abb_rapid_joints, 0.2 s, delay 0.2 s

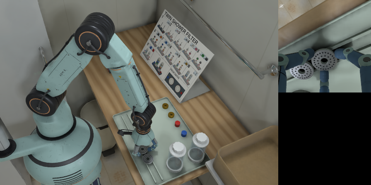R joints 120 34 129 18 22 -85, -219 -327 871, 0 0 -100, 62 -78 0, 42, tips 0 -30 146, 24 15 146, -26 14 146. Torso joints 278. Base. Camera -811 -107 1950, 63 -22 -75, -32 -95 1
MoveAbsJ [120.4,33.7,128.8,17.6,22.3,-85.5], vmax, fine, tool0;
g_MoveTo 42.2;
Set_thumb [0.0,-29.5,145.7];
Set_index [24.5,14.8,145.7];
Set_middle [-25.6,14.1,145.7];
Set_torso [278.3];
Set_base [0.0,0.0,0.0];

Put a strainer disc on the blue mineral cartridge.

MoveAbsJ [117.2,29.1,131.0,16.7,24.3,-81.2], vmax, fine, tool0;
g_MoveTo 27.7;
Set_thumb [0.0,-20.3,142.3];
Set_index [12.6,7.6,141.4];
Set_middle [-13.5,7.2,141.2];
Set_base [-0.1,0.0,0.0];
